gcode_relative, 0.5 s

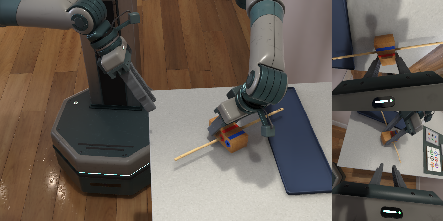R 652 279 128, 16 53 -83, 96 12 26, 33. L 628 462 37, -40 -30 -87, 60 -80 0, 50. Camera 1450 406 822, -74 -8 -67, -9 100 -2

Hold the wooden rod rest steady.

T2 G91 G1 X-6.5 Y-11.3 Z20.2 A0.4 B0.0 C-16.5 S39.5
